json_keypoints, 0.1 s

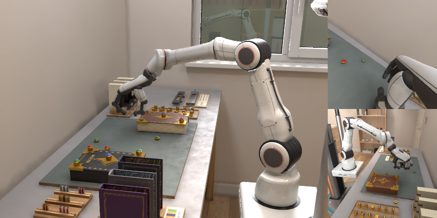R 663 -279 899, 4 -1 -100, 100 -9 4, 19, tips 24 38 155, 24 95 157, 9 62 105, -14 58 93, -31 56 84. Base. Camera 297 1259 1423, 13 -95 -30, -99 -14 1
{"arm": {"points": [658.4, -277.7, 1019.2, 643.8, -277.2, 898.6, 682.3, -280.6, 900.1], "thumb": [23.7, 38.4, 154.9], "index": [24.0, 94.6, 156.8], "middle": [9.3, 62.0, 105.3], "ring": [-14.0, 57.6, 93.3], "little": [-30.5, 55.8, 84.5]}, "base": [0.0, 0.0, 0.000]}

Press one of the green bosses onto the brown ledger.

{"arm": {"points": [702.2, -240.3, 1012.2, 689.5, -241.0, 891.3, 727.9, -238.4, 893.4], "thumb": [23.5, 39.1, 154.8], "index": [23.7, 94.6, 156.7], "middle": [9.2, 62.2, 104.8], "ring": [-14.0, 57.6, 92.9], "little": [-29.7, 55.9, 84.0]}, "base": [0.0, 0.1, 0.000]}
